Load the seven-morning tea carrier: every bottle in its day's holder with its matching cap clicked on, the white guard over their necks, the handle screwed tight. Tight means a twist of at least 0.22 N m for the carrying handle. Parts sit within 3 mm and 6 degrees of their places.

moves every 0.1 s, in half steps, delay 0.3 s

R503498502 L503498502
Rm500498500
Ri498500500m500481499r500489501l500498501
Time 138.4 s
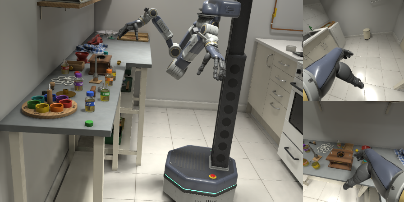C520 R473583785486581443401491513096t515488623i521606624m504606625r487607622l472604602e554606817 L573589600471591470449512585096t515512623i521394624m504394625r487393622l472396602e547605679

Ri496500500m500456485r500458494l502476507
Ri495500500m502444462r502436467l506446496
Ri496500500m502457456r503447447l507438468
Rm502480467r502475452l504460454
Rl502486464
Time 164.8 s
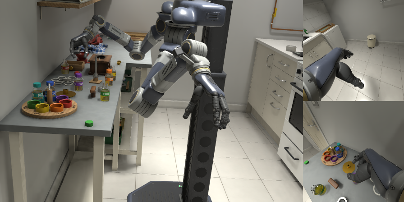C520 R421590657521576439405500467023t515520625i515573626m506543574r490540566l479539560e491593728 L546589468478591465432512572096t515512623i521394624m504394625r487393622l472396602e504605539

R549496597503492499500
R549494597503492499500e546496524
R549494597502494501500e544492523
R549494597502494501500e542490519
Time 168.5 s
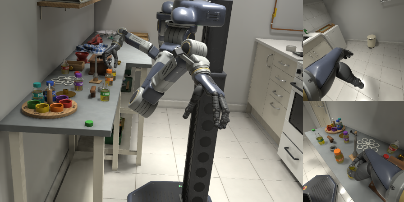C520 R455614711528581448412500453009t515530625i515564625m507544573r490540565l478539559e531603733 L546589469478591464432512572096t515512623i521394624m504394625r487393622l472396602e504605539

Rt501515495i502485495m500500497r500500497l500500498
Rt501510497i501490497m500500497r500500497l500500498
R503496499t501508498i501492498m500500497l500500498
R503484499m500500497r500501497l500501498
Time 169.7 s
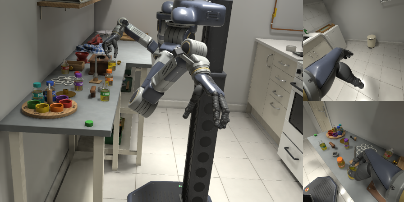C520 R454597709527581448411500454009t515530624i515564626m507545563r490542557l478541552e528597739 L546589469478591464432512572096t515512623i521394624m504394625r487393622l472396602e504605539

R465470404497504501500e445488499
R465472404499506502500e442484497
R465474404500506500500e436480496
R463476403500506500500e432478491
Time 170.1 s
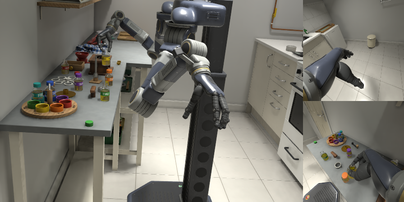C520 R447587690526581448410500457008t515531624i516564626m507545563r490542556l478542551e518593741 L546589469479591464432512572096t515512623i521394624m504394625r487393622l472396602e504605540

R463478403499506502500e428476485
R463480403499506502500e427472479
R462484405499506502500e426472472
R462486405499506502500e426472465
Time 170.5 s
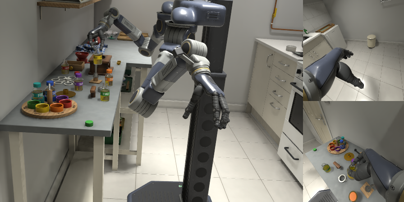C520 R439582669524581447408501460008t515531624i515563625m507545563r490543556l478542551e503588740 L546589469478591464432512572096t515512623i521394624m504394625r487393622l472396602e504605539

R463486403500506500500e425470457
R461488402500506500500e427470450
R460490404499508502500e433470444
R462494405e438472439
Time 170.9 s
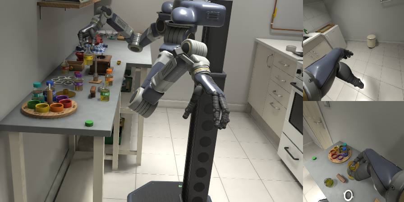C520 R430578647521581445407500464008t515531624i515563625m507545563r490543556l478542551e487582733 L546589468478591464432512572096t515512623i521394624m504394625r487393622l472396602e504605539

R462496405499506502500e442472432
R460496404499506502500e446472425
R460498404500506500500e452474422
R460502404500508500500e460478420
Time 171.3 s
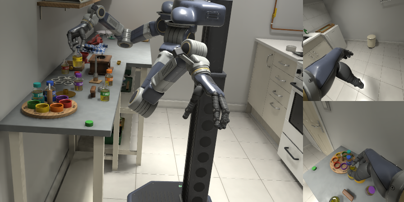C520 R422576625520581445406500467008t515531624i515563625m507545563r490543556l478542551e471575721 L546589468478591464432512572096t515512623i521394624m504394625r487393622l472396602e504605539

R460504404e467476417
R459506406499506502500e473478413
R458508407501508503500e479478408
R461514407e485476404
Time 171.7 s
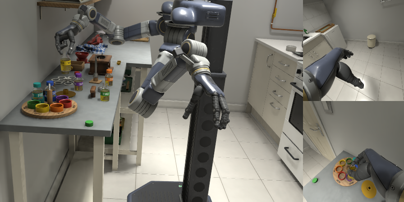C520 R413576602518581444404501471008t515531624i515563625m507545563r490543556l478542551e461569704 L546589468479591465432512572096t515512623i521394624m504394625r487393622l472396602e504605539

R462520409499506502500
R466542426499508502500
R475568447
R487588474500506500500
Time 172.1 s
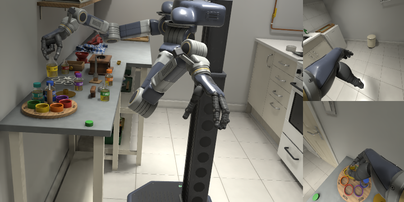C520 R405578580516581443403501474008t515531624i515563625m507545563r490543556l478542551e456563683 L546589468478591465432512572096t515512623i521394624m504394625r487393622l472396602e504605539

R495590497500506500500e511538493
R498570508501506503500
R500544509
R501520505
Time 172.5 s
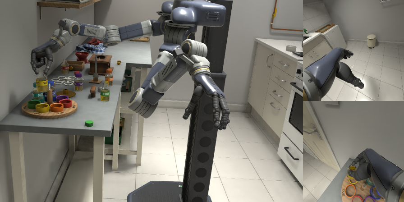C520 R399591566514581442403501478008t515531624i515563625m507545563r490543556l478542551e458566669 L546589468478591465432512572096t515512623i521394624m504394625r487393622l472396602e504605539

R501504503500500500500
hold
hold
R502498504
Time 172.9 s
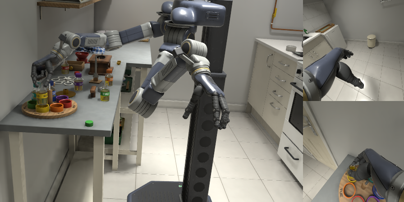C520 R399602567511581442402500480008t515531624i515563625m507545563r490543556l478542551e459571670 L546589468478591465432512572096t515512623i521394624m504394625r487393622l472396602e504605539

hold
R504498505
R503498506
hold
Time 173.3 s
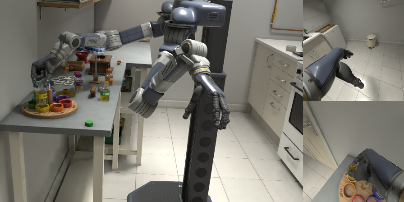C520 R399602567512581442402500480008t515531624i515563625m507545563r490543556l478542551e459571670 L546589468478591465432512572096t515512623i521394624m504394625r487393622l472396602e504605539

hold
hold
R504510500
R504524500
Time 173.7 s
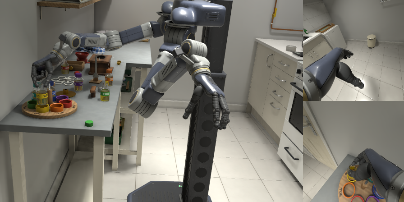C520 R399602567512581442402500480008t515531624i515563625m507545563r490543556l478542551e459571670 L546589468478591465432512572096t515512623i521394624m504394625r487393622l472396602e504605539

R502532501
R502530501
R503518502
hold
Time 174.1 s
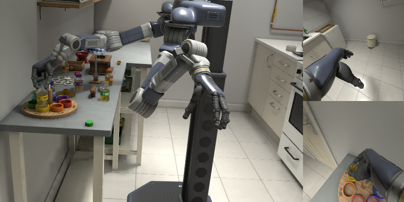C520 R399605567512581442402500480008t515531624i515563625m507545563r490543556l478542551e460573670 L546589468478591465432512572096t515512623i521394624m504394625r487393622l472396602e504605539

hold
hold
hold
hold
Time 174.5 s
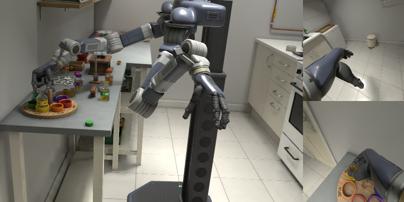C520 R399610567512581442402500480008t515531624i515563625m507545563r490543556l478542551e460575670 L546589468478591465432512572096t515512623i521394624m504394625r487393622l472396602e504605539

R502496501
hold
hold
hold
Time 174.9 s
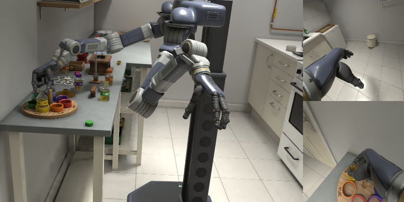C520 R399610567512581442402500480008t515531624i515563625m507545563r490543556l478542551e460575670 L546589468478591465432512572096t515512623i521394624m504394625r487393622l472396602e504605539

R503500502t501509498i501491498
R503502502t501500500i500499500
Rt500499500i500501500
Rt500497500i500503500
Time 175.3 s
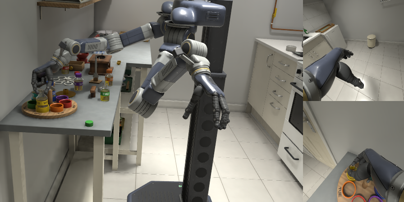C520 R399610567512581442402500480008t515531624i515563625m507545563r490543556l478542551e460575669 L546589468478591465432512572096t515512623i521394624m504394625r487393622l472396602e504605539

Rt500497500i500504500
Rt500493500i500507500m500500502r500499502l500499501
Rt500495500i500505500m500500504r500497503l500498504
Rm500500506r500498506l500499503
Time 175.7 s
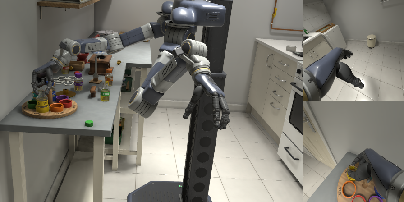C520 R399610567511581442402500480012t516528625i515565626m507545563r490543556l478542551e460575669 L546589468478591465432512572096t515512623i521394624m504394625r487393622l472396602e504605539

Rm499500506r500499504l501499506
Rm499500506r500500503
R501486505m500500502r500501504l501499504
R500472512m500500502l500500502
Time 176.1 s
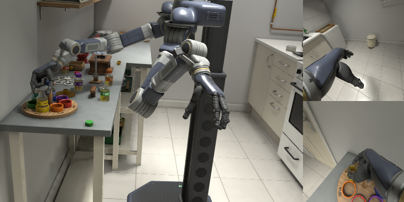C520 R399610567512581442402500480020t515523625i515571626m507545567r490540559l478540554e460575669 L546589468478591465432512572096t515512623i521394624m504394625r487393622l472396602e504605539

R507452529m500500502r500500502e489480528
R513438549503500499500t500499500i500501500m500500502r500500502l500500501
R525448574504498500500t500494500i500506500r500499501
R538466591504496500500m500499501
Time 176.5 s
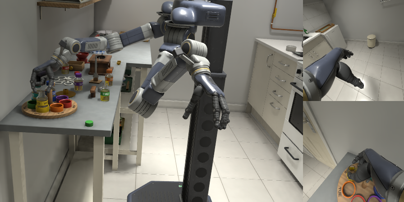C520 R399607568512581442402500480021t515522625i515572626m506545571r490541564l479539559e460574670 L546589468478591465432512572096t515512623i521394624m504394625r487393622l472396602e504605539

R547482600504496500500e513518595
R548490601e522520595
R548496601504496500500t500499500e530520593
R549496599e536518587
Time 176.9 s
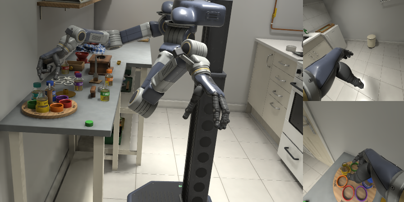C520 R404597582512582445402500479027t515518625i515576626m506544573r490540566l479539560e459573686 L546589468478591465432512572096t515512623i521394624m504394625r487393622l472396602e504605539

R549496599505496499500e540516583
R549496599505496499500e547516580
R548496601504496500500e555516577
R548496601504496500500e561514574
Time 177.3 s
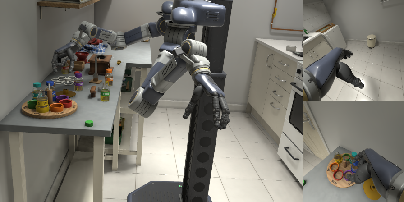C520 R414595604511584447402499478029t515516625i515578626m506543574r490540566l479539560e465577707 L546589468478591465432512572096t515512623i521394624m504394625r487393622l472396602e504605539

R549496599504496500500e566512570
R549496599504496500500e573512567
R548494601504496500500e578512558
R548494601505496499500e582510554
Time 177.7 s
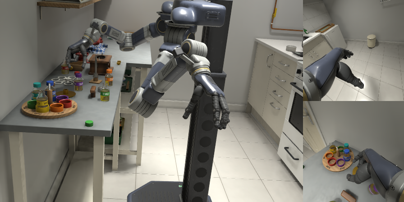C520 R424595626512586450403499476029t515516625i515578626m506543574r490540566l479539560e477581724 L546589468478591465432512572096t515512623i521394624m504394625r487393622l472396602e504605539

R548496598504496500500e586508547
R548496598504496500500e590508540
R548496601504496500500e592508532
R548494601504496500500
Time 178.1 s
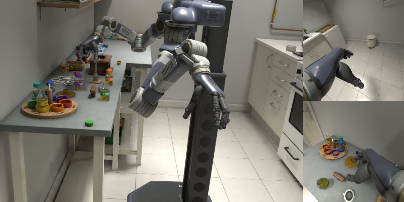C520 R434594648512587453403500474029t515516625i515578626m506543574r490540566l479539560e494584738 L546589468478591465432512572096t515512623i521394624m504394625r487393622l472396602e504605539

R548500598504498500500
R548510594504496500500
R543536575504496500500e586526487
R534560549e575534474
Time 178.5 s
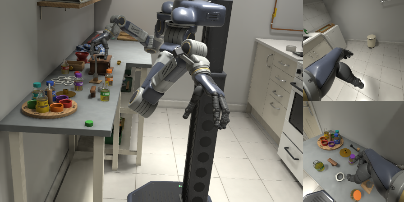C520 R444593670512589456404500472029t515516625i515578626m506543574r490540566l479539560e515586745 L546589469478591465432512572096t515512623i521394624m504394625r487393622l472396602e504605539

R522558522503498499500
R510542503
R504524498
hold
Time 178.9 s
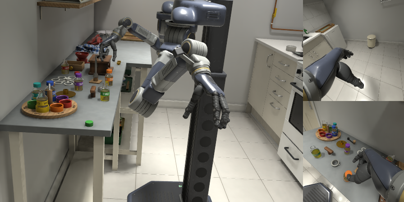C520 R453600686513590458404500470029t515516625i515578626m506543574r490540566l479539560e534592742 L546589469478591464432512572096t515512623i521394624m504394625r487393622l472396602e504605540

hold
R502498501
hold
hold
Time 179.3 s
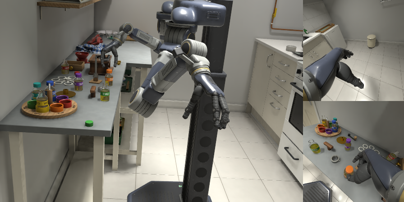C520 R454607687513590459405500470029t515516625i515578626m506543574r490540566l479539560e537596739 L546589468478591465432512572096t515512623i521394624m504394625r487393622l472396602e504605540

hold
R501500498
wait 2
R502500501
hold
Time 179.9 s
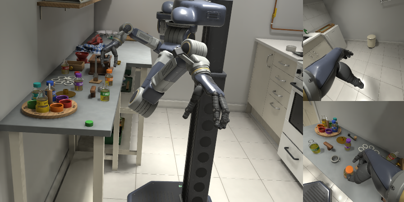C520 R454607686513591460405500470029t515516625i515578626m506543574r490540566l479539560e537595739 L546589468478591464432512572096t515512623i521394624m504394625r487393622l472396602e504605540

R503504499
R504516498
R503526495t500506500i500494500
R504528493
R506524494t500506500i500494500
R504512498t500505500i500493500
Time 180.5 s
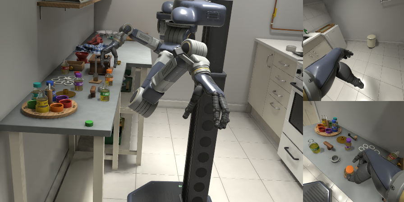C520 R454609686513591460405500470029t515516625i515578626m506543574r490540566l479539560e538596738 L546589468478591464432512572096t515512623i521394624m504394625r487393622l472396602e504605540

Rt500505500i500493500
Rt500505500i500493500
Rt500505499i500498499
Rt500506499i501491498l500500499
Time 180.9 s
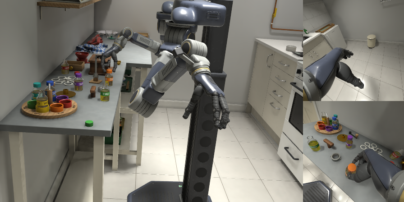C520 R454614685513590459405500470020t515522625i515571626m506543574r490540566l479539560e540599736 L546589468478591465432512572096t515512623i521394624m504394625r487393622l472396602e504605540

Rt501514496i502484495m500500497r500500498l500500497
Rt502521493i504476492r500500497l501500497
Rt502522493m500500497
Rm500500497r500500497l501501497
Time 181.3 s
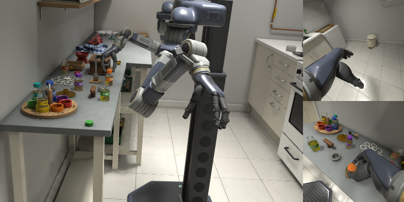C520 R454614685513591460405500470015t515525625i515568626m506543574r490540566l479539560e540599736 L546589468478591465432512572096t515512623i521394624m504394625r487393622l472396602e504605540

Rm500500497r500500497
R503494499m500500497
R503480499m500500497r500500497l500500498
R500460496
